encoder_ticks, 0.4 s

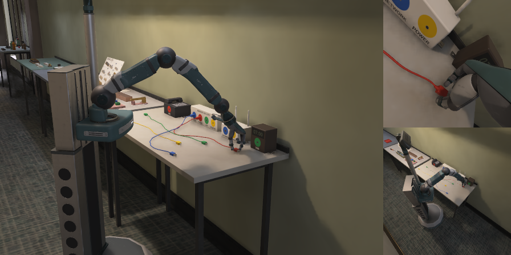R joints -18 53 85 13 -20, 668 201 18, -3 -23 -97, 82 55 -16, 17, tips 15 25 124, 16 69 125, 6 44 74. Torso joints 659. Base. Camera 775 -1651 683, -17 94 -29, 98 18 0
1842,2647,3017,2196,1820,17,15,25,124,16,69,125,6,44,74,659,0,0,2048

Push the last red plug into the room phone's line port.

1842,2648,3018,2192,1820,10,15,30,124,16,64,125,6,44,74,659,0,0,2048
